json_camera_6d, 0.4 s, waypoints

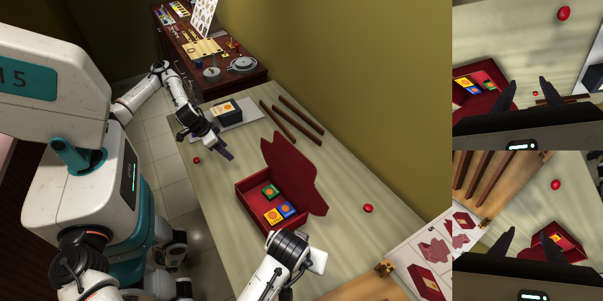R 207 279 671, 37 38 85, -85 -23 47, 70. L 3 2 1001, 50 46 74, -36 -66 66, 64. Base. Camera 874, -11 -67 -74
{"right": {"position": [0.207, 0.279, 0.671], "rotation": [-0.376, 0.896, -0.237, -0.852, -0.233, 0.470], "gripper": 0.070}, "left": {"position": [0.003, 0.002, 1.001], "rotation": [-0.788, 0.593, 0.168, -0.359, -0.663, 0.657], "gripper": 0.064}, "base": [0.000, 0.000, 0.000]}

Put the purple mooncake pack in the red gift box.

{"right": {"position": [0.207, 0.279, 0.671], "rotation": [-0.376, 0.896, -0.238, -0.851, -0.232, 0.471], "gripper": 0.070}, "left": {"position": [-0.080, -0.078, 1.091], "rotation": [-0.832, 0.528, 0.170, -0.300, -0.686, 0.663], "gripper": 0.069}, "base": [0.000, 0.000, 0.000]}
